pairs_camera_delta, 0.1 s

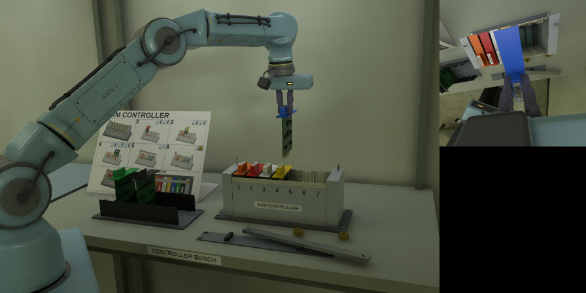R 165 -99 1164, 9 95 31, 93 4 -38, 13. Camera 482, -5 -97 -23

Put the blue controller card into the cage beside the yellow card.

position x=+20 y=+24 z=+3 rotation rx=+0.1 ry=+0.4 rz=+0.6 grip=-13
